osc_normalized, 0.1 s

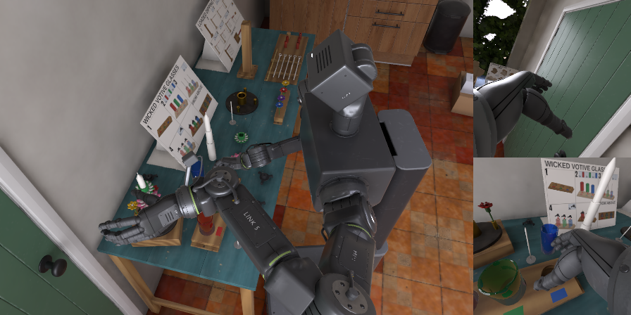R 388 -213 911, 48 32 -81, 55 -83 0, 74, tips 13 -4 104, 18 82 105, 3 83 105, -11 83 102, -23 83 88. L 540 234 1450, 91 -33 -26, -39 -90 -21, 81, tips 13 10 103, 18 -89 104, 3 -89 105, -11 -90 102, -24 -88 86. Base. Camera 301 610 2066, 1 -62 -78, -100 4 -5

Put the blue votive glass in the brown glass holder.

[0.070, -0.090, 0.019, 0.003, -0.002, -0.050, -0.82, 0.000, 0.000, 0.000, 0.000, 0.000, 0.000, 0.000, 0.000, 0.000, 0.000, 0.000, 0.000, 0.000, 0.000, 0.000, 0.000, 0.000, 0.000, 0.000, 0.000, 0.000, -1.00, 0.000, 0.000, 0.000, 0.000, 0.000, 0.000, 0.000, 0.000, 0.000, 0.000, 0.000, 0.000, 0.000, 0.000, 0.000, 0.000, 0.000, 0.000]
